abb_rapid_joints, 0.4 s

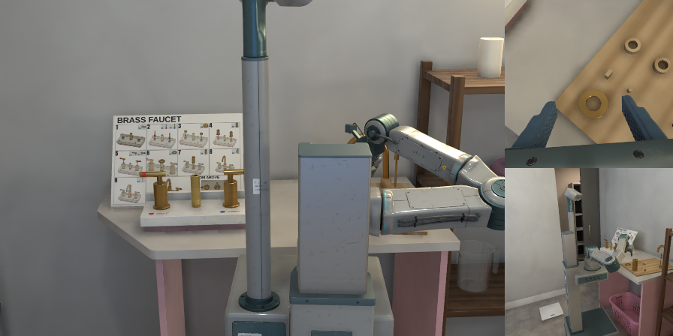R joints 92 91 117 141 106 -74 10, 400 -58 128, 40 37 -83, 68 -74 0, 75. Torso joints 496. Base. Camera -1300 51 706, 95 8 -29, 8 -100 -2
MoveAbsJ [92.0,90.7,116.8,141.3,105.7,-74.0,9.8], vmax, fine, tool0;
g_MoveTo 75.3;
Set_torso [496.3];
Set_base [0.0,0.0,0.0];

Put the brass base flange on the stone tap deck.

MoveAbsJ [92.9,97.7,108.2,142.7,96.9,-71.7,5.2], vmax, fine, tool0;
Set_torso [497.2];
